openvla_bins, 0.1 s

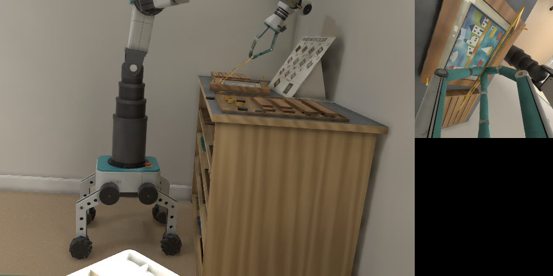R 200 -373 1862, -57 78 26, -82 -57 -6, 0, tips 0 -8 199, 4 3 198, -4 3 198. Base. Camera 1016, 8 -97 -23

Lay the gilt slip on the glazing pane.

128 128 128 128 128 128 10 128 128 128 130 129 129 126 129 129 128 128 128
